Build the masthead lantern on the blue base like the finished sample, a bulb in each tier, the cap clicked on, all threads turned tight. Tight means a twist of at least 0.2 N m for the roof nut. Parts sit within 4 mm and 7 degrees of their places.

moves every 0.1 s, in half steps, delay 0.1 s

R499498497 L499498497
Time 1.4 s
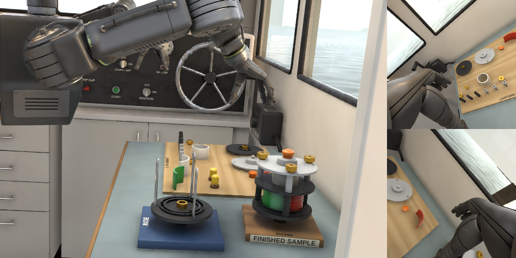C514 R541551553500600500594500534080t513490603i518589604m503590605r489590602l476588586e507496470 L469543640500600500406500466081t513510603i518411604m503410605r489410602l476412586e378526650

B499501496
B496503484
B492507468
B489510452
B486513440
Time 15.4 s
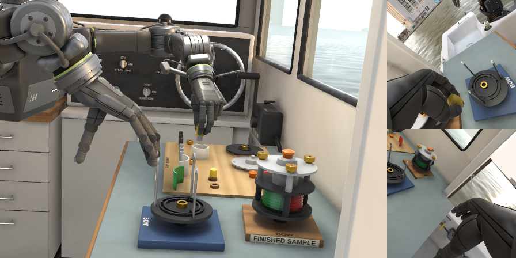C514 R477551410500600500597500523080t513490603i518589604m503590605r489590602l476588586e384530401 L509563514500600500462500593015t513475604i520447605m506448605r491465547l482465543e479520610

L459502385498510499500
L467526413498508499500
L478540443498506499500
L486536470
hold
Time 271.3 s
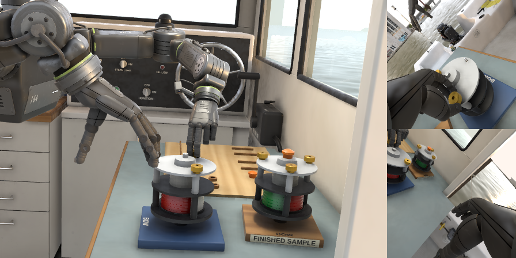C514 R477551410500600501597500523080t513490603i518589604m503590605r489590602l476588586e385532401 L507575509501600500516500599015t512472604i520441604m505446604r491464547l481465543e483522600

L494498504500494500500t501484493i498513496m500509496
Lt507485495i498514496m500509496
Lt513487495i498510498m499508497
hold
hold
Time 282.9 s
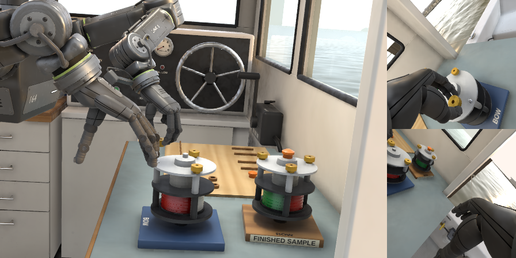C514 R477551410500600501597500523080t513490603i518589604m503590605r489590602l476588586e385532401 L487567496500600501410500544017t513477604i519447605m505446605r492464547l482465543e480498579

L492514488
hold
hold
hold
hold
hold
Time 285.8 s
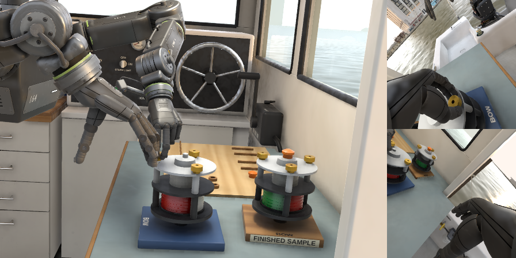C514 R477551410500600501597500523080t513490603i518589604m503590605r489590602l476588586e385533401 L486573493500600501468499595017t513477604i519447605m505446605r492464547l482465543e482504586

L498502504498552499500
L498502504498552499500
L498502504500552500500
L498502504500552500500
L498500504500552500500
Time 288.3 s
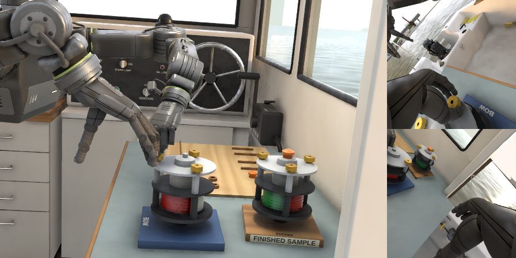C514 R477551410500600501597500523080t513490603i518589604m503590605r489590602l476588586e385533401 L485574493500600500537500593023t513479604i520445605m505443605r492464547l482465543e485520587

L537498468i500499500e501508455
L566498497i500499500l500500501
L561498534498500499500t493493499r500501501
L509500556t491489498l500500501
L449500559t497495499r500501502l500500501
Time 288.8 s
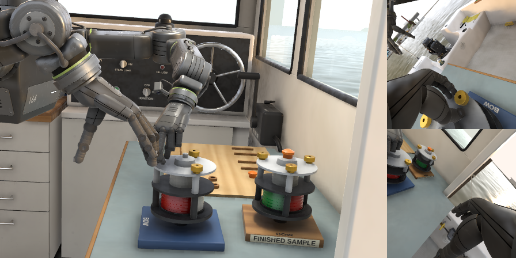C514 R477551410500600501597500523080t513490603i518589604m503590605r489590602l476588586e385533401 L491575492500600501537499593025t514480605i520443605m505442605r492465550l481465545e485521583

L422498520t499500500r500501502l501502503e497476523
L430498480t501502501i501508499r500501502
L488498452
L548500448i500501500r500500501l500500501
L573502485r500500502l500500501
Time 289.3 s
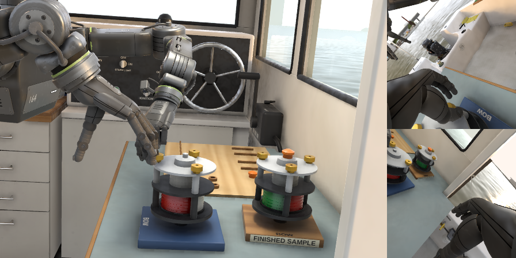C514 R476551410500600500597500523080t513490603i518589604m503590605r489590602l476588586e385533401 L483574492501600501537499593024t513479605i520443605m505442605r492466553l482467548e484519587

L564500529i500499500l500500501
L507502555t491492499l500500501e497498555
L447498558l500500501
L420498521
L430498480t500500499i500508499
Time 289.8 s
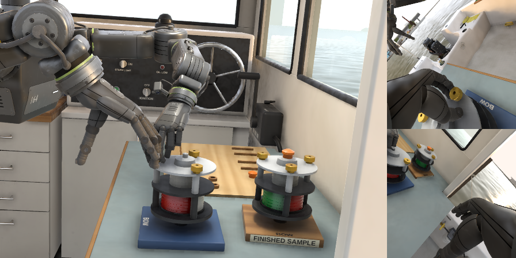C514 R477552409500600501597500523080t513490603i518589604m503590605r489590602l476588586e385533401 L486575496501600500537500593028t512479605i520438606m504437606r492466555l482467549e484520590

L490500452t501500500
L548498447i500501500
L573500485r500500501e502516468
L564500529t494498500e500510515
L505500554t491492499
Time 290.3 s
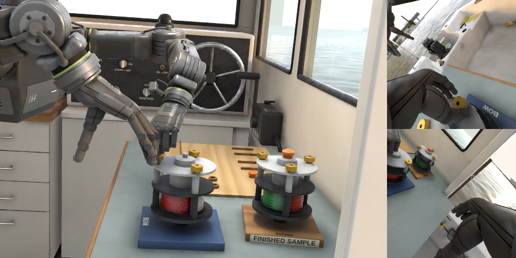C514 R477551410500600500597500523080t513490603i518589604m503590605r489590602l476588586e385533401 L489575491500600501537499593029t517484605i520443605m505442605r492466555l482467549e485521583

L447498558
L420498521t499499500l501500501
L430500480
L490500452i500505500e503500441
L548500447t501500500i500501500
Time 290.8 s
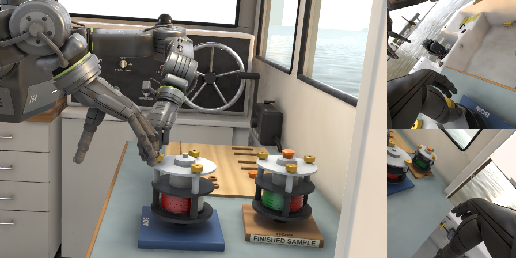C514 R476551410500600500597500523080t513490603i518589604m503590605r489590602l476588586e385533401 L482575493501600500537499593025t512479605i520442605m505442605r492466556l483467550e485520587

L573500485
L564500529t495497499
L505500556t491491499
L447498558t497496499e495484565
L420496521t500499500
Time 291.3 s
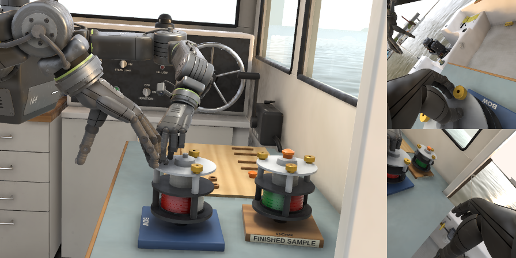C514 R478552409500600501597500523080t513490603i518589604m503590605r489590602l476588586e385533401 L491575494500600500537500593026t512479605i520439606m505442605r492466556l483467550e485522586

L430498480
L488500452i500505499
L548500447i500501500
L574502483e502520468
L563500531t494498499
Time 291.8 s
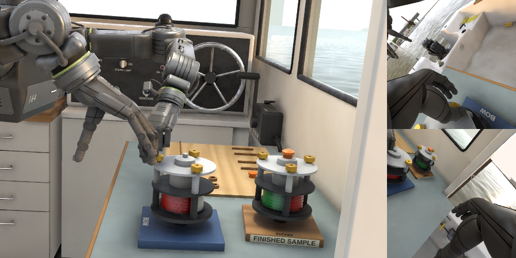C514 R477551410500600500597500523080t513490603i518589604m503590605r489590602l476588586e385533401 L486575491500600501537499593029t522484605i520443605m505442605r492466556l483467550e485521584

L507500557t491492499
L447498558t497496499
L422498521t499499500
L430498480i500508499e500482478
L490500452
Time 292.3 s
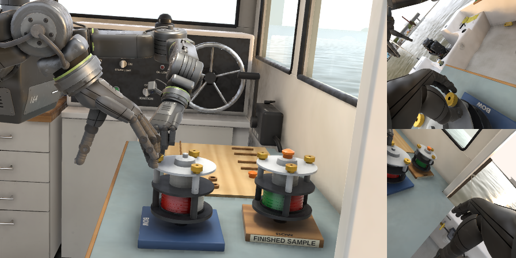C514 R477551410500600501597500523080t513490603i518589604m503590605r489590602l476588586e385533401 L485575496501600500537499593027t512479604i520441606m505438606r492466556l483467550e484521590

L548500447i500501499
L574502483t501500500
L564500529t495497499i500499500
L505500556t492491499e497496555
L447498560t498497500
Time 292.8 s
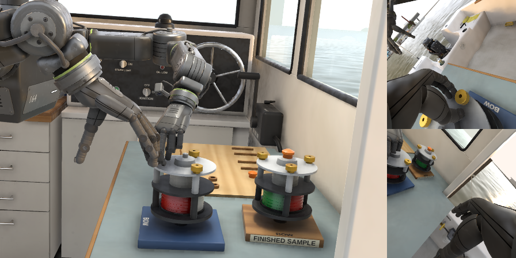C514 R477551410500600501597500523080t513490603i518589604m503590605r489590602l476588586e385532401 L492575492500600501537499593026t513481604i520442605m505442605r492466556l483467550e485523583

L420498521
L431498478i501508499
L488500452
L548500447
L573502485i499500500e502518468
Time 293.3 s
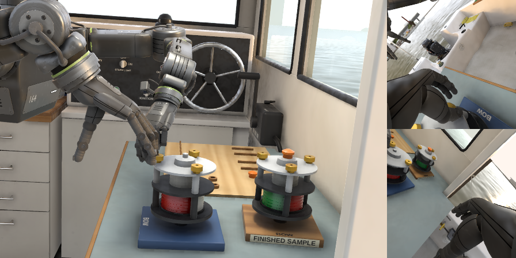C514 R476551410500600500597500523080t513490603i518589604m503590605r489590602l476588586e385533401 L483575492501600501537499593025t513480605i520443605m505442605r492466556l483467550e485520587

L564500529i500499500
L505500554t491491498
L447498558t498497499
L420496521
L430498480t501501500i500507499
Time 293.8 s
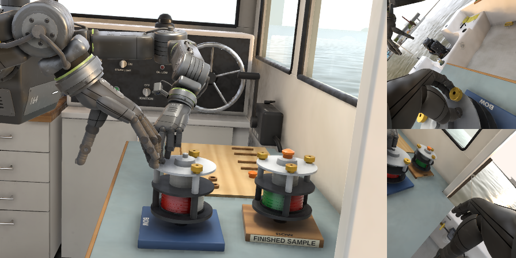C514 R477552409500600501597500523080t513490603i518589604m503590605r489590602l476588586e385533401 L488575496501600500537500593028t512478604i520436606m505439606r492466556l483467550e485522588

L490500452i499505500e503504445
L548500447i500502500e504516434
L574502483e502518468
L561500530i500499500
L505500556t491491499i500499500
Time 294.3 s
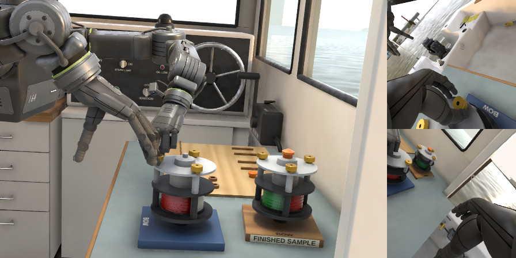C514 R477551410500600500597500523080t513490603i518589604m503590605r489590602l476588586e385532401 L489575491500600501537499593029t516485605i520443605m505442605r492466556l483467550e485522583

L451498560t497496500
L447498528t500499500
L472498495i500508499
L497500481i500507499e502496468
Li500502500m501507498e502496468
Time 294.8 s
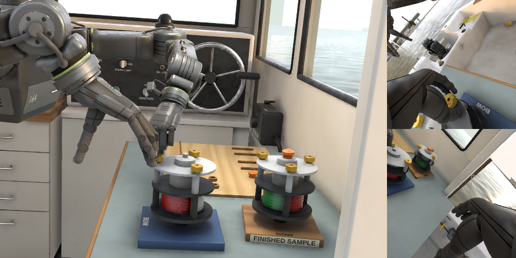C514 R477551410500600501597500523080t513490603i518589604m503590605r489590602l476588586e385533401 L486575495501600500537499593026t512479604i520442605m505438606r492466556l483467550e484522590

Lm501505498
Li500499500m500503499
Lm500500501
Lm500499501
L497498503
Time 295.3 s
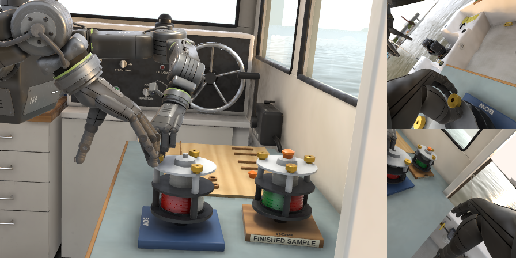C514 R477551410500600501597500523080t513490603i518589604m503590605r489590602l476588586e385533401 L487575493500600501537499593023t513479604i520443605m505443605r492466556l483467550e485521586

Lm500499500
L486498498
L461496490
L470494479
L517494466
L554496479
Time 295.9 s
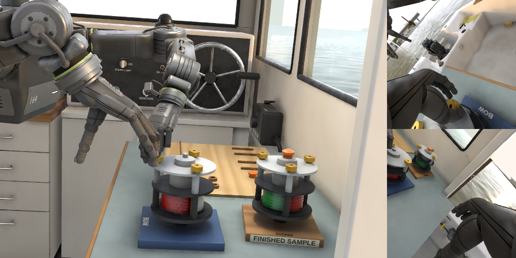C514 R477551410500600501597500523080t513490603i518589604m503590605r489590602l476588586e385533401 L484575492500600501537499593028t513482605i520442605m505442605r492466556l483467550e485520586

L569498516t497494499
L535500545t492489499
L476500564t495492499e495490569
L432498543498500499500t499498500e496478546
L420498499t500501500
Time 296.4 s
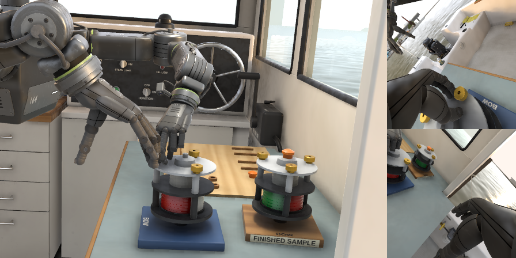C514 R477552409500600501597500523080t513490603i518589604m503590605r489590602l476588586e385533401 L491575494500600500537500593025t512478604i520439606m505442605r492466556l483467550e485523587

L457500463t501502500i500508499
L521500444i500502500m500506499
L566500462m500502499
L574500509
L538500544t492494500m500499500
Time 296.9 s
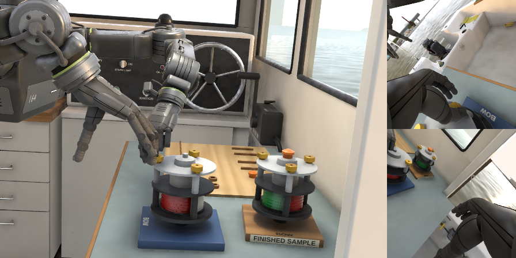C514 R476551410500600500597500523080t513490603i518589604m503590605r489590602l476588586e385532401 L486575491500600501537499593030t521485605i520443605m505443605r492466556l483467550e485522583

L474500563t495493499e495490563
L430498542t499498500e496480546
L418498498e499476497
L457500463i500508499
L521498444i500502500m500506499
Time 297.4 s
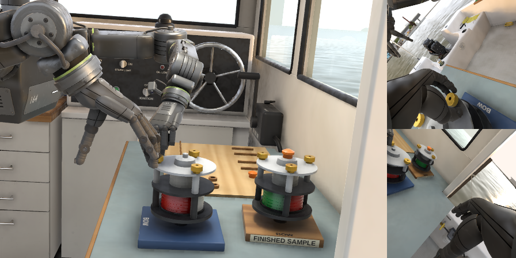C514 R477551410500600501597500523080t513490603i518589604m503590605r489590602l476588586e385533401 L483575495501600500537500593026t512479604i520442605m505440606r492466556l483467550e484520588

L566500462m500502500
L574500509
L540500545t492494499m500499500
L474502563t494493499e495488563
L430498542t498498500
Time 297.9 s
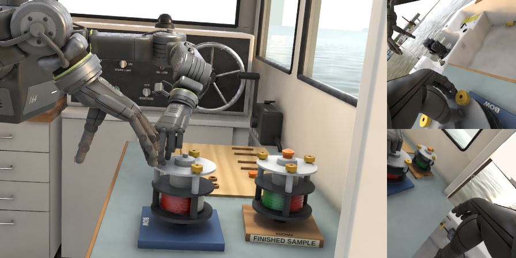C514 R477551410500600501597500523080t513490603i518589604m503590605r489590602l476588586e385533401 L491575492500600500537500593026t514481605i520443606m505443605r492466556l483467550e485524585

L418498498t499500500
L456498464i500508498
L521498444m501505499
L566500462i499500500m500502500
L575502507i500499501m500501500
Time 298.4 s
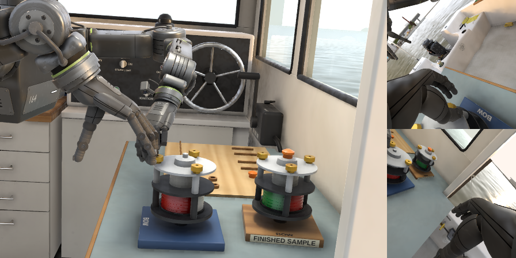C514 R476551410500600500597500523080t513490603i518589604m503590605r489590602l476588586e385533401 L483575492501600500537500593025t513480605i520443605m505442605r492466556l483467550e485521586

L538500544t492493499e498508540
L474500563t495493499e495486563
L443498548t499498500e495482552
L459498511i500503499e499488508
L484498487502482501500i500509498
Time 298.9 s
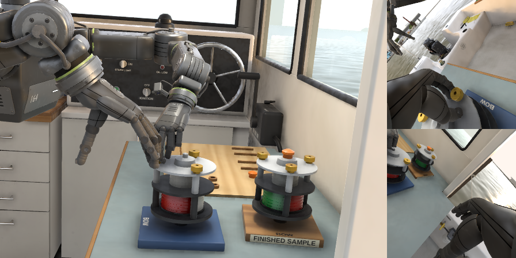C514 R477552409500600501597500523080t513490603i518589604m503590605r489590602l476588586e385532401 L489575495501600499536500593028t512479604i520435607m504440606r492466556l483467550e485522589

L501498483502450501500m501507498
L507498488500416500500i500501500m501506498
L504500495500396500500m500505498
L498498499497388501500m500502500
L493498501497384501500m500499500
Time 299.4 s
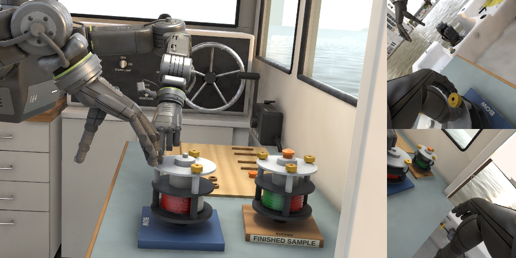C514 R477551410500600501597500523080t513490603i518589604m503590605r489590602l476588586e385533401 L488575494501600502504498600024t512479605i520442605m506443605r492466556l483467550e484514589

L493496501496382500500t501494500m500504501
L497496501496380498500m500500501e497482451
L500494500494398498500m500499500
L500496500494430498500t500499500m500502499
L500496500t501489497i499505499m500507498r500500499l500500499
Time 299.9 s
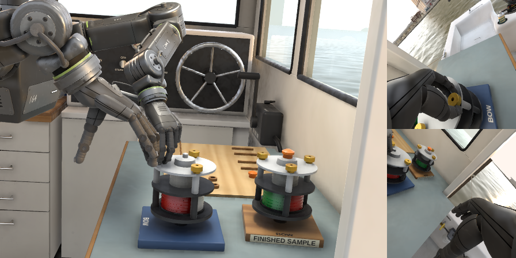C514 R477551410500600501597500523080t513490603i518589604m503590605r489590602l476588586e385533401 L487575494500600501432499573021t512476605i520442605m505443606r492466556l483467550e482505581

Lt503479492i499510497m499512496r500500497l500500498
Lt504472488i498513496m499513494
Ll500500498
Lm500513495r500500498l500500498
Lm500512495r500500498
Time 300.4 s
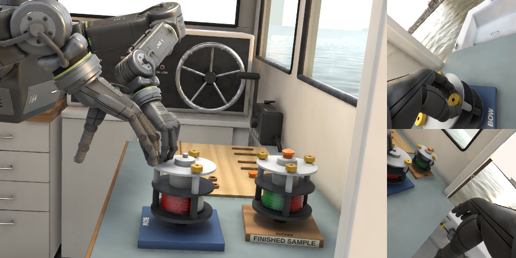C514 R477551410500600501597500523080t513490603i518589604m503590605r489590602l476588586e385533401 L487575494500600499424501565017t512475604i520445605m505446605r492466552l482467547e482505580

Lr500500498l501500498
L499498502500508500500r500500498
L499498502502524501500
L497498503502538501500r500500498l500500498
L496498505500550500500
L496498505500554500500e498494525
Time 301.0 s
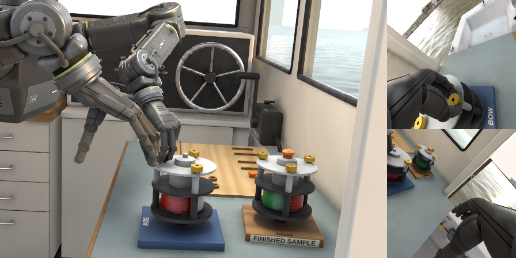C514 R477551410500600501597500523080t513490603i518589604m503590605r489590602l476588586e385533401 L487575494500600500432500574017t513475604i519445605m504446605r492466550l483467545e482505581

L496498505498556499500t499481494i500508498m500509497r500499498l500499499
L496498505500556500500t499482494
L494498504500556500500t500481493i499511497m501510496
L495498502500558500500t501479492i498513496m501511495r499499499l500499499
L495498502500558500500t501477490i498515495m500512494
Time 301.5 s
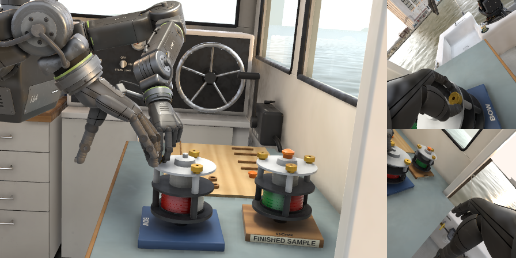C514 R477551410500600501597500523080t513490603i518589604m503590605r489590602l476588586e385533401 L487575494501600501462500593015t513472604i520443605m505447605r492466548l482466543e482504586

L495496502497558501500m500512495
L492496503497558501500r500499500
L492496503497558501500t500478491
L492498503499558502500
L492498503500558500500
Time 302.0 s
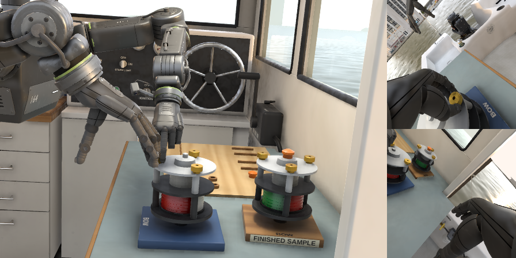C514 R477551410500600501597500523080t513490603i518589604m503590605r489590602l476588586e385533401 L488575494501600500502500600015t513472604i520443605m505447605r492464547l482465543e483510589

L491498505500558500500
L491498505500558500500
L491498505499558502500
L491498505499554502500e505542478
L491498507499544502500e503526477
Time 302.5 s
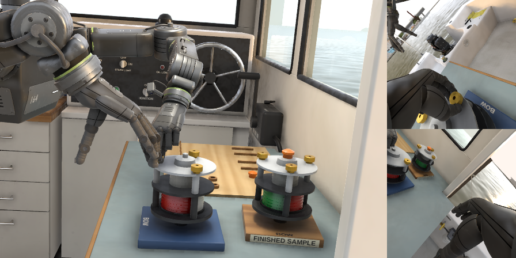C514 R477551410500600501597500523080t513490603i518589604m503590605r489590602l476588586e385533401 L488575494501600500533500594014t514472604i520442605m505448605r492464547l482465543e484519588

L489498506499534502500t497478491i498517495m500509496e502520479
L489498506502526501500
L491496507502522501500
L490498509502522501500
L496498505500498500500t495478490m500508496
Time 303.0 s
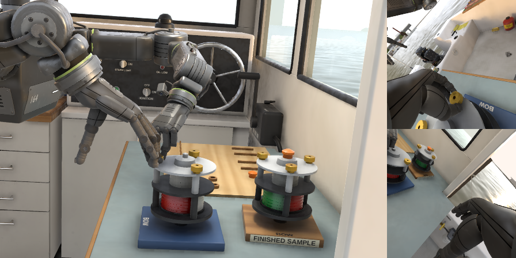C514 R477551410500600501597500523080t513490603i518589604m503590605r489590602l476588586e385533401 L488575494501600500551500586014t515473604i519442606m505449605r492464547l482465543e485523585

hold
hold
Lt494478491
hold
L494498504t495485494i500513496m500506497
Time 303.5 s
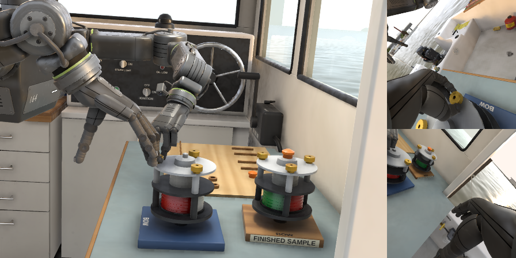C514 R477551410500600501597500523080t513490603i518589604m503590605r489590602l476588586e385533401 L488575494501600499548500588014t514472604i519442606m505449605r492464547l482465543e485523585

L491498505t501496499i500504499m500502499
L488498508t509506502i499498500m500498501
L488498508t509506502i499497500m500497501
L489498506500500500500t507505501i499497500m500497500
Lt504503500i500498500m500497500
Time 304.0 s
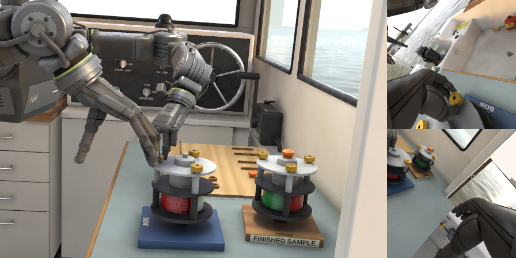C514 R477551410500600501597500523080t513490603i518589604m503590605r489590602l476588586e385533401 L488575494501600499549500587019t512475604i519440606m504447605r492464547l482465543e485523585

Lt501507500i500495500m500493500r500500501l500500501
Li501497500m501493500l500501503
Lt499505500i501500500m501493500r500502505
Li501503500m501498500r500501503l500502505
Lt499501500r500502504l500500503
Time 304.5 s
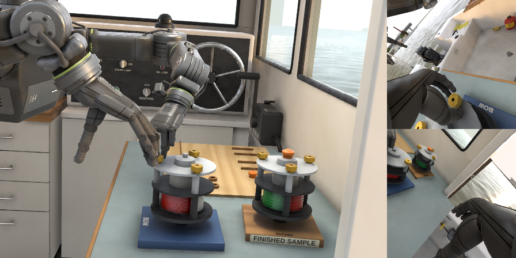C514 R477551410500600501597500523080t513490603i518589604m503590605r489590602l476588586e385532401 L487575494501600499549500587032t514481604i520437606m505438605r492465550l482466545e485523585

L499492502r500501503
L498472504m500501500l501500501
L504448506500496500500t499503500i500498500m500498500r500500502l500500501
L522436520500490500500l500500501e497466518
L548436535500480500500r500500501l500500501e495466533
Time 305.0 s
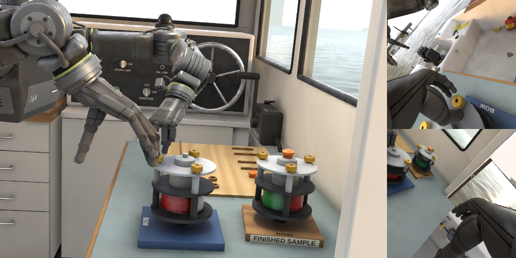C514 R477551410500600501597500523080t513490603i518589604m503590605r489590602l476588586e385532401 L488571494501600500548500588033t513483604i520438606m505438605r492467554l482467549e485522585

L577454558500472500500t500501500r500500501e494476545
L598474576500466500500l501501501e492486555
L610496589500460500500e490496561
L613510597500458500500
L611522603500454500500
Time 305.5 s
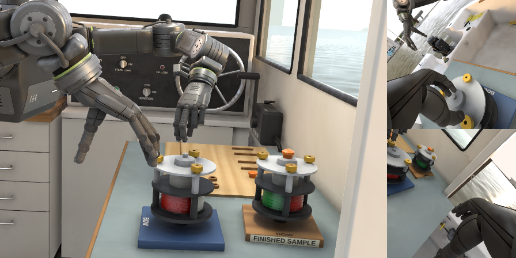C514 R477551410500600501597500523080t513490603i518589604m503590605r489590602l476588586e385532401 L503565505501600500530500595035t512485604i520437606m505436605r492467555l482467550e484517594

L607528608500452500500
L601536612500450500500
L596542614500450500500e482514560
L590546616500450500500
L587548619503448499500
